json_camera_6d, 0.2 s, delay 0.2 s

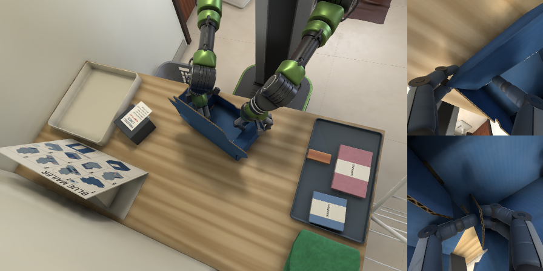R -9 -64 975, 10 72 69, 39 61 -69, 0, tips 0 -4 123, 12 9 131, -12 10 129. L 186 -31 902, 18 40 90, -98 14 14, 55, tips 0 39 140, 12 -37 146, -12 -29 142. Base. Camera 884, -19 -39 -90
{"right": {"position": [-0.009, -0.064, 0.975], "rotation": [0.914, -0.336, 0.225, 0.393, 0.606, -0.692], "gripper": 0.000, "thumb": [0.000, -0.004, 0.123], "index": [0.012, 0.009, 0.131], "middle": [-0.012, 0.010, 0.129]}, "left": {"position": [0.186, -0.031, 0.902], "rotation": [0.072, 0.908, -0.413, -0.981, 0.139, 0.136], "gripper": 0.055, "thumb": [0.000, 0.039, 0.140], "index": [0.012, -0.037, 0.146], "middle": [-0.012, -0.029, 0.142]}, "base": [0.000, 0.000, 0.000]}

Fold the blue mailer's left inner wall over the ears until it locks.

{"right": {"position": [-0.008, -0.061, 0.984], "rotation": [0.914, -0.343, 0.217, 0.392, 0.610, -0.689], "gripper": 0.000, "thumb": [0.000, 0.009, 0.115], "index": [0.012, -0.009, 0.120], "middle": [-0.012, -0.007, 0.121]}, "left": {"position": [0.203, -0.027, 0.911], "rotation": [0.044, 0.913, -0.405, -0.981, 0.116, 0.156], "gripper": 0.037, "thumb": [0.000, 0.008, 0.124], "index": [0.012, -0.016, 0.142], "middle": [-0.012, -0.015, 0.134]}, "base": [0.000, 0.000, 0.001]}
